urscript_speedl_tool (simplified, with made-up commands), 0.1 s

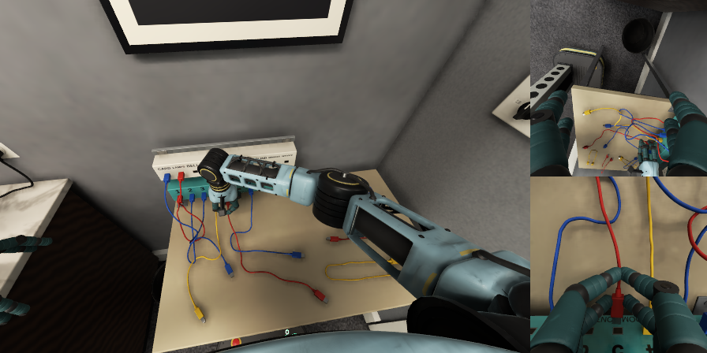R -127 594 353, 0 100 4, -99 0 -15, 0, tips 19 -2 131, 19 7 132, -19 11 130, -19 -14 130. L -473 428 97, 25 96 9, -32 -1 95, 112, tips 18 66 131, 19 -66 131, -19 -66 131, -19 66 131. Base. Camera 1449, 0 77 63, 100 0 0

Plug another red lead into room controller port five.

right: speedl(in_tool([-0.039, -0.007, -0.008, -0.04, 0.17, -0.17]), a=5)
right: rq_move(255)
right: set_thumb([0.000, 0.000, 0.000])
right: set_index([0.000, 0.000, 0.000])
right: set_middle([0.000, 0.000, 0.000])
right: set_ring([0.000, 0.000, 0.000])
left: speedl(in_tool([0.000, 0.000, 0.000, 0.00, 0.00, 0.00]), a=5)
left: rq_move(0)
left: set_thumb([0.000, 0.000, 0.000])
left: set_index([0.000, 0.000, 0.000])
left: set_middle([0.000, 0.000, 0.000])
left: set_ring([0.000, 0.000, 0.000])
set_base([0.000, 0.000, 0.00])
